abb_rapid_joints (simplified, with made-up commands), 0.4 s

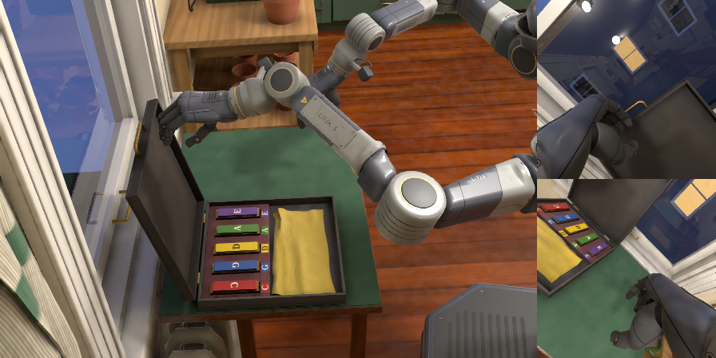R joints 44 97 -88 95 77 -60 34, 558 -128 148, 0 0 -100, 93 37 0, 40, tips 15 9 125, 15 84 125, 7 44 74, -10 41 66, -22 39 60. L joints 28 100 -74 61 40 -59 51, 765 208 340, 53 10 -84, -83 -14 -54, 25, tips 16 -27 124, 21 -66 125, 4 -67 125, -12 -68 122, -28 -70 109. Torso joints 434. Base. Camera 356 1139 1092, 19 -73 -66, -98 -20 -6
T_ROB_R: MoveAbsJ [43.8,96.6,-87.9,94.7,76.7,-59.6,34.5], v10, fine, tool0;
T_ROB_R: g_MoveTo 39.7;
T_ROB_R: Set_thumb [14.9,9.2,124.7];
T_ROB_R: Set_index [14.9,84.1,125.4];
T_ROB_R: Set_middle [6.5,43.6,74.5];
T_ROB_R: Set_ring [-9.8,40.5,65.9];
T_ROB_R: Set_little [-21.7,39.3,59.6];
T_ROB_L: MoveAbsJ [27.9,99.6,-74.0,61.5,40.0,-59.0,51.1], v10, fine, tool0;
T_ROB_L: g_MoveTo 24.8;
T_ROB_L: Set_thumb [15.6,-26.7,123.9];
T_ROB_L: Set_index [20.8,-65.8,124.9];
T_ROB_L: Set_middle [3.9,-67.1,124.8];
T_ROB_L: Set_ring [-12.4,-67.9,121.8];
T_ROB_L: Set_little [-27.7,-69.9,109.3];
Set_torso [434.2];
Set_base [0.0,0.0,0.0];

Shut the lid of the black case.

T_ROB_R: MoveAbsJ [43.7,96.7,-87.8,94.7,76.7,-59.7,34.5], v10, fine, tool0;
T_ROB_R: g_MoveTo 39.4;
T_ROB_R: Set_thumb [15.0,9.3,124.7];
T_ROB_R: Set_index [14.9,84.3,125.4];
T_ROB_R: Set_middle [6.5,43.6,74.6];
T_ROB_R: Set_ring [-9.8,40.5,65.5];
T_ROB_R: Set_little [-21.5,39.3,59.7];
T_ROB_L: MoveAbsJ [19.1,101.6,-74.2,47.1,33.3,-51.8,51.9], v200, fine, tool0;
T_ROB_L: g_MoveTo 27.1;
T_ROB_L: Set_thumb [14.6,-25.7,123.9];
T_ROB_L: Set_index [20.8,-67.8,124.9];
T_ROB_L: Set_middle [3.9,-68.1,124.8];
T_ROB_L: Set_ring [-12.5,-67.8,121.8];
T_ROB_L: Set_little [-27.6,-69.5,109.3];
Set_base [-0.1,-0.1,0.0];
